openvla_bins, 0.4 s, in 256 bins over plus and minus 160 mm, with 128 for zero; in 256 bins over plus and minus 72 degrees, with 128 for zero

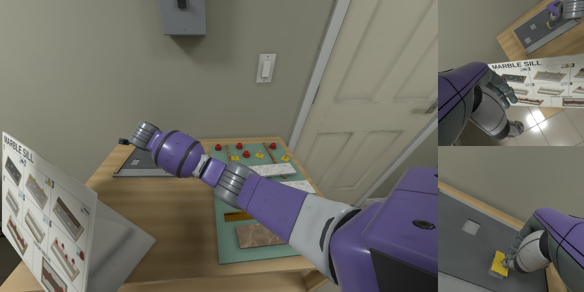R -224 37 636, -6 71 70, 10 -69 72, 0, tips 15 42 124, 16 54 125, 6 45 63, -10 42 56. L -497 -45 135, 3 98 19, 7 19 -98, 30, tips 15 -24 125, 23 -69 125, 6 -69 125, -10 -40 66. Base. Head -33 36. Camera 467, 0 -81 -59

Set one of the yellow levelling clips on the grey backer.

129 137 135 132 129 129 0 129 128 128 128 128 128 128 128 128 128 129 128 128 128 128 128 128 128 79 128 128 128 128 128 128 128 128 128 128 128 128 128 128 128 128 128
